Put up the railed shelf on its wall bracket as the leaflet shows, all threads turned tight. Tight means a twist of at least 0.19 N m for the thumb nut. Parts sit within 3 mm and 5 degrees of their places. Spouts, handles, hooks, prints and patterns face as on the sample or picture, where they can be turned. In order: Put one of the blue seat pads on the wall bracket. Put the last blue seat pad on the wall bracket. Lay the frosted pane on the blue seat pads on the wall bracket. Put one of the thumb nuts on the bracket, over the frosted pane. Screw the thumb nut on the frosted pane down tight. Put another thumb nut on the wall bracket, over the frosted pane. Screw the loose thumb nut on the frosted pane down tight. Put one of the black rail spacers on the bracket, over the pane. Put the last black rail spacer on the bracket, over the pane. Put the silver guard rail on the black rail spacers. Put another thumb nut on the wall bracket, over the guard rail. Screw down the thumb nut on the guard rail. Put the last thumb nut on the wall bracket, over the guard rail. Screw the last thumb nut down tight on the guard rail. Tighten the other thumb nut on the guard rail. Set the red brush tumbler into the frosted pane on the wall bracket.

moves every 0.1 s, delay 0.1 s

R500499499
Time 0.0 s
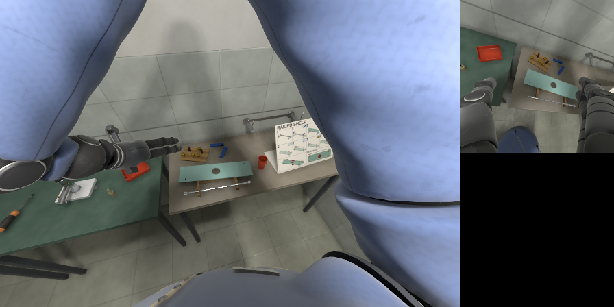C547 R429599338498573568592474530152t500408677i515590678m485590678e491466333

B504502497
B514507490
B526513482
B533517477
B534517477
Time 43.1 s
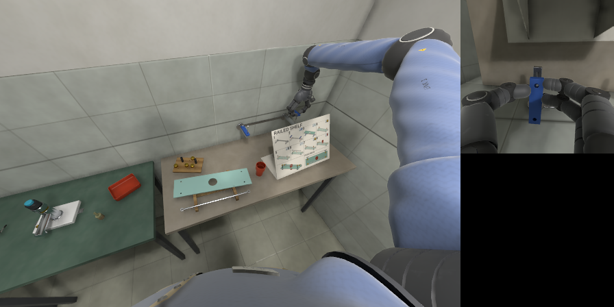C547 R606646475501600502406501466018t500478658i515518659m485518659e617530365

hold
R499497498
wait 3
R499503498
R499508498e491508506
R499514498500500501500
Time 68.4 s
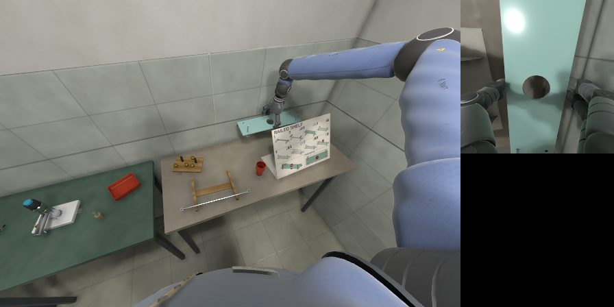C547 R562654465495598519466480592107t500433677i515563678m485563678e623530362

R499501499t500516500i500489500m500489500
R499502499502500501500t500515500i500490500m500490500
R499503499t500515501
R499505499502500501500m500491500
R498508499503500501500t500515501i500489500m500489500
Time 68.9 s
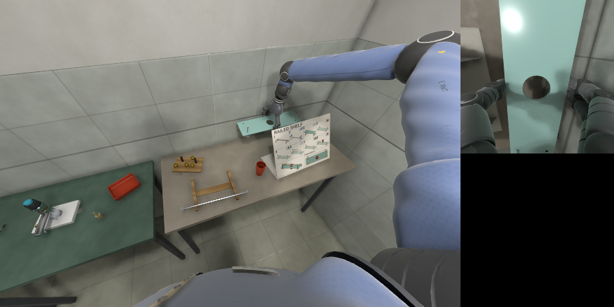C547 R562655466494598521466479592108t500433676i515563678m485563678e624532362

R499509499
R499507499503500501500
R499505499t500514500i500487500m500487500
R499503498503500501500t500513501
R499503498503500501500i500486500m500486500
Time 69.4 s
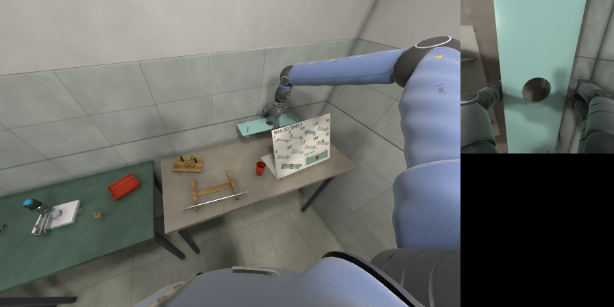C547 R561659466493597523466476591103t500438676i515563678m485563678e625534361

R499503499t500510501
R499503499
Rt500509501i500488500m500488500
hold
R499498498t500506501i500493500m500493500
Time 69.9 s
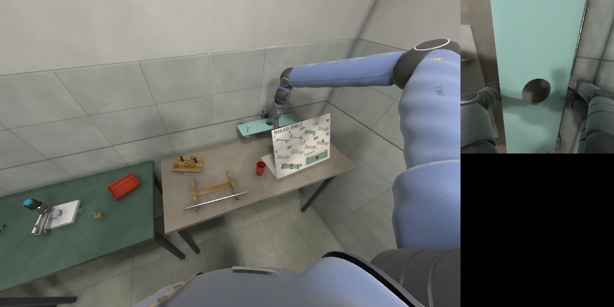C547 R561661466493597524466475591101t500438676i515562678m485562678e626535361

Rt500502500i500498500m500498500
Rt500499500i500501500m500501500
Rt500498500i500502500m500502500
Rt500497500i500503500m500503500
Rt500496500i500504500m500504500
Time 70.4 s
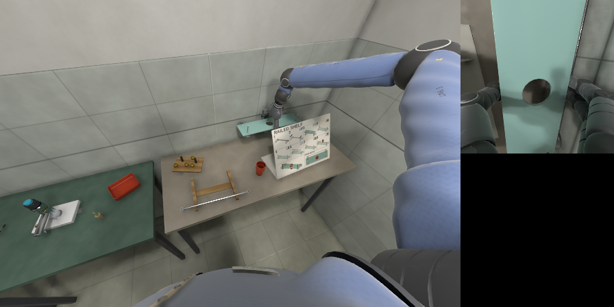C547 R561661466492597525467474591105t500436676i515564678m485564678e626535361

Rt500489500i500511500m500511500
Ri500509500m500509500
Ri500509500m500508500
Rt500497500i500507499m500506499
Ri500507499m500506499
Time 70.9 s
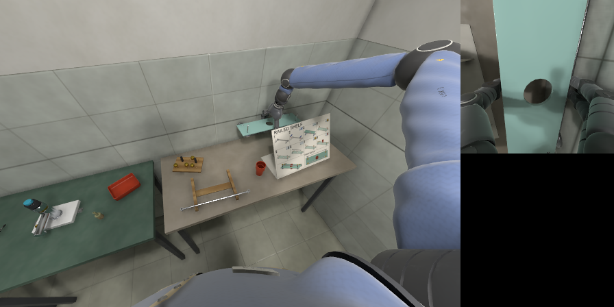C547 R561661466492596525466474590123t500425676i515571679m485571679e627535361

Ri500507499
Rm500506498
Ri500507498m500507498
hold
Ri500508498m500507498
R498497500
R499497498501500500500i500508498m500508498
R500496496502500501500i500508498
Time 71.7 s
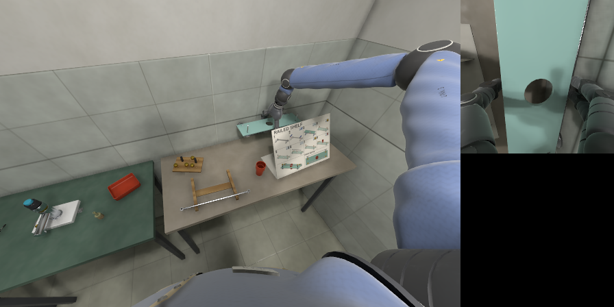C547 R561661466492596525466474590127t500424676i515573679m485573678e627535361

R500495496503500501500
R500494496504500501500e509500494
R499493497505500502500m500503499e509499494
R499492497505500502500i500499500m500498500e511503493
R500490495504500502500i500498500m500496501e512503492
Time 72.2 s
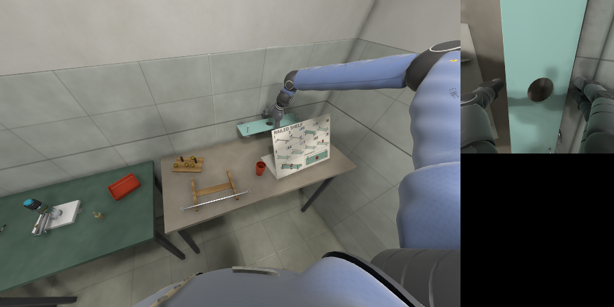C547 R562660464490595531467467589133t500424676i515579677m485579677e632535357

R501487494504500502500i500496501m500495501
R502483492504500501500i500496501
R502480490
R502477490501500500500
R502474491e507489492
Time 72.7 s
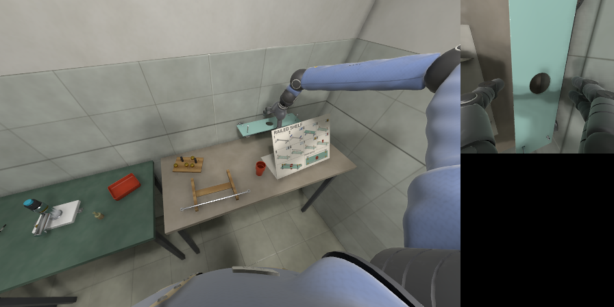C547 R563653461488592537468461586129t500424676i515576678m485575678e640533351

R501474492i500499500
R500476492
R501480493
R501484496
R500491498
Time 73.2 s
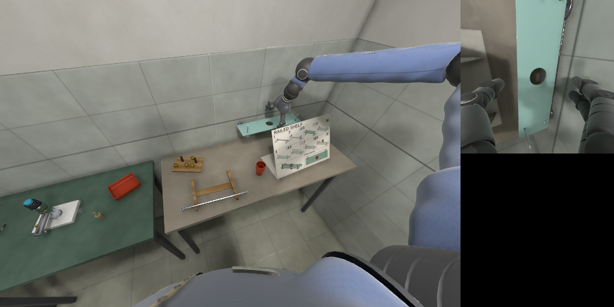C547 R564640458488592538468460586128t500424677i515575678m485575678e644527347

R499496498
hold
R499498499
R498498499t500504500i500496500m500495500
R494499497t500511500i500488500m500487500
R489501495t500511500i500488500m500487500
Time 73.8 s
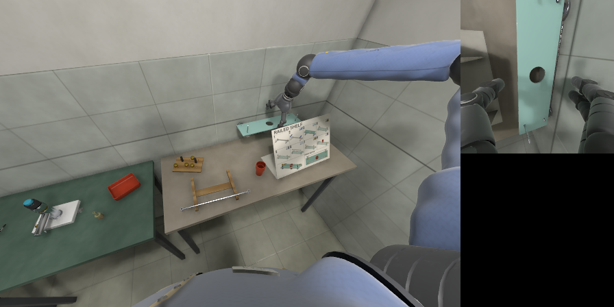C547 R564638457488592538468460586124t500426677i515573678m485572678e644526347

R480504492t500509500i500488500m500487500e492501507
R470506488501499500500t500505500i500488500m500487500e490502509
R461508484503496500500t500504500i500488500m500487500e489504510
R456511481506493499500t500505500i500488500m500487499e491507509
R454511479509490498500t500508500i500488495m500488493e494509507
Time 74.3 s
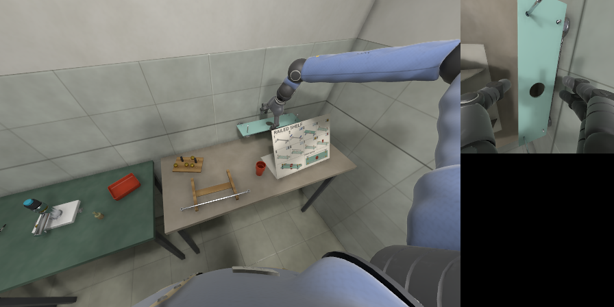C547 R552642452487591539466459584095t500437677i515555678m485554678e640526350

R455511478511487497500t500509500i500488490m500488487e494510507
R455511476512486497500t500510500i500487484m500487484e492510508
R456511476512487496500t500510497i500488486m500489488e491512509
R456511476513487496500t500512490i500489491m500491494e488512511
R455511476513487495500t500512486i500497497m500497499e483512514
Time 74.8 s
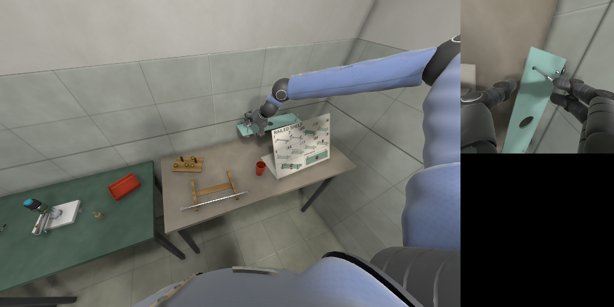C547 R525649440481582555444445562058t500452675i515533661m485532661e633531357

R456511475512488495500t500512485i500496500m500499500e481514515
R455511475512488494500t500510490m500501500e477515517
R454512475512488493500t500508495e471513519
R453511476511488492500t500499505i500497499m500495499e464510521
R452511476509488491500t500494504i500499500m500497500e458508522
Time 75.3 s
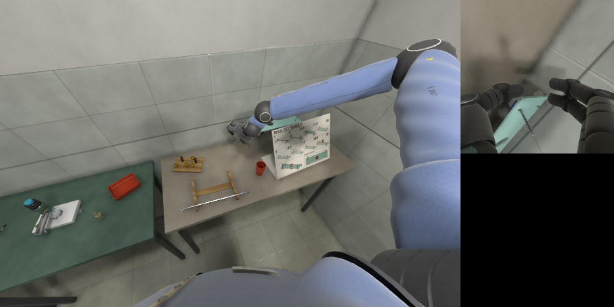C547 R503655428476571566427442537039t500468658i515529660m485531660e621536365

R453510477506489490500t500499499m500498500e452507523
R453510478502489489500t500503496i500501500e445502523
R454509480498490487500e440497520
R457507482495490486500t500504499e438492517
R458507483493490486500e440491513
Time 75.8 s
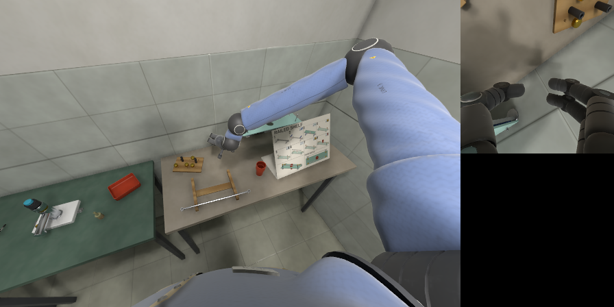C547 R478662416475571567412455515038t500468659i515528660m485528660e592537376

R460506485491491487500e444491509
R461506487490491488500e448492506
R461506488490490488500
R461505489490490488500
R461506490489490489500
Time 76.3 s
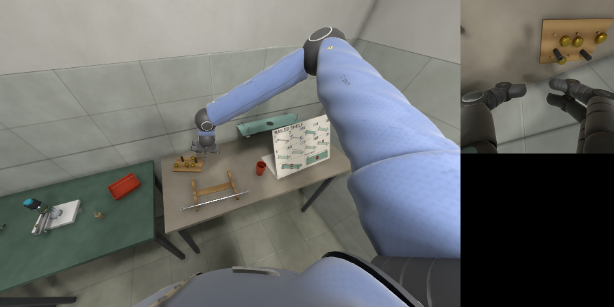C547 R455667407484586549402482500035t500470659i515528660m485528660e556532381

R461506491489490489500e452501499
R461506491489490490500e450501497
R461506492489489490500
R462507494488489491500
R461508495488489492500
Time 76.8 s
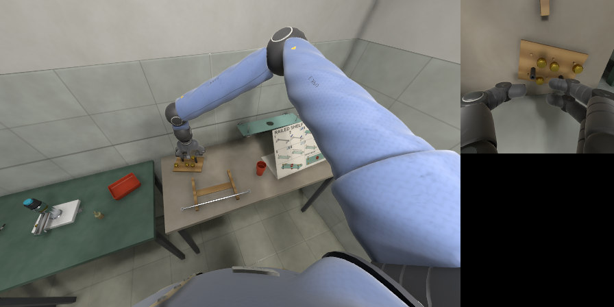C547 R434671402495596527402500482035t500470659i515528660m485528660e530533378

R460509496488489493500e447514490
R459510497489490493500
R463510498492493495500
R468512498495495497500
R480510499498497499500
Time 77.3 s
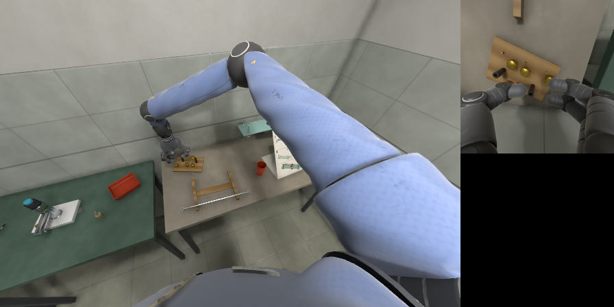C547 R416677400504600509407507465035t500470659i515528660m485528660e508540373

R489507499499499500500
R496503500
hold
hold
hold
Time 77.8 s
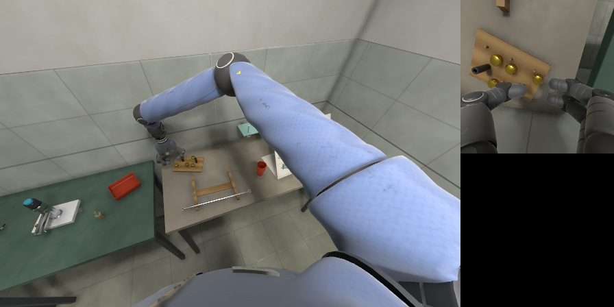C547 R410680400505600506408507462035t500470659i515528660m485528660e500544370

hold
hold
R501499499
R501500499
hold
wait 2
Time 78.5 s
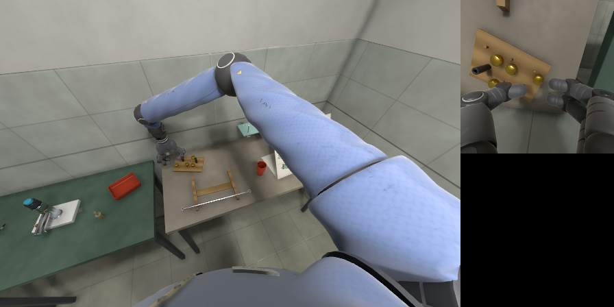C547 R410681400505600506408507463035t500470659i515528660m485528660e500544370

R501502500501500500500
R501507500
R501514500501500500500
R501519500e494514498
R501520499
R500517499
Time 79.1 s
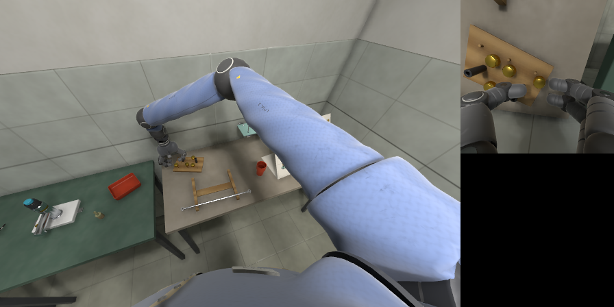C547 R410687400505600507408507463035t500470659i515528660m485528660e499548370

R501512499
R501507499
R500503499
hold
hold
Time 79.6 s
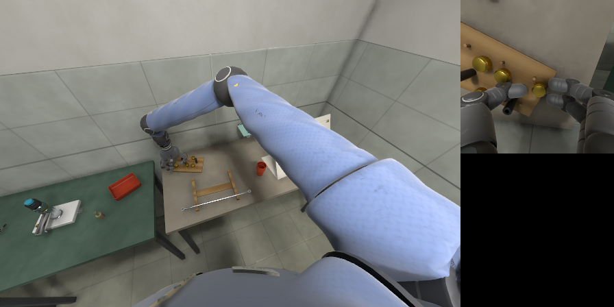C547 R411694401505600507408507463035t500470659i515528659m485528660e499553370

Rt500504500i500497501m500496500
Ri500496501m500495500
Rt500504500i500496501m500495500
Rt500503500i500495500m500495500
Rt500503500i500495500m500495500
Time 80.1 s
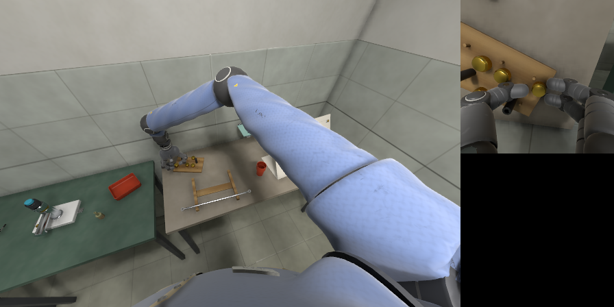C547 R410694401505600507408507463027t500474659i515524660m485523660e499553370

Rt500503500i500495500m500495500
Rt500503500i500496501m500495500
Rt500504500i500496501m500495500
Rt500504500i500496501m500495500
Rt500499500i500495500m500500499
Rt500501498i500499499m500499499
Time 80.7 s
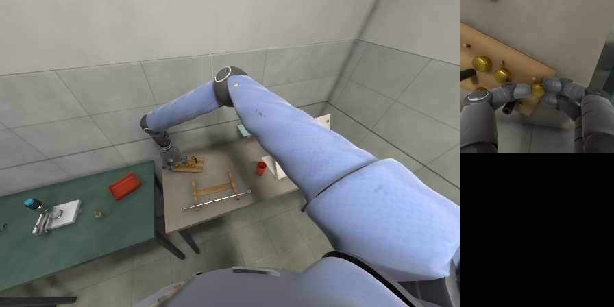C547 R410694401505600507408507463016t500478660i515518661m485516661e499553370

Rt500503497i500498498m500498498
Rt500506497i500498498m500496498
Rt500503499i500498499m500498499
Rt500503499i500497499m500497499
Rt500503499
